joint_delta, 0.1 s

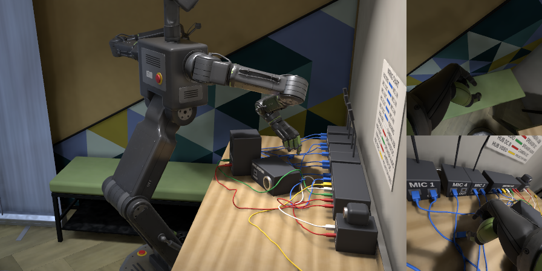R joints 77 47 -114 114 -137 102 -9, 414 -307 51, 25 -7 -97, 3 -100 8, 20, tips 15 22 124, 15 71 125, 7 44 74, -10 40 66, -21 39 60. L joints 125 97 -112 127 -109 74 -82, 414 390 292, 29 -47 -83, -60 -77 22, 10, tips 15 -29 124, 15 -64 125, 6 -44 74, -10 -41 66, -21 -39 60. Torso joints 464. Base. Camera -899 -1624 794, 51 78 -35, 84 -55 0

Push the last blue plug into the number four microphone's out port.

R530515447527438425412495t500504500i500498500m500500500r500500500l499500499 L500500501500501501500499t500500500i500500500m499500500r500500500l500500500 B500500500
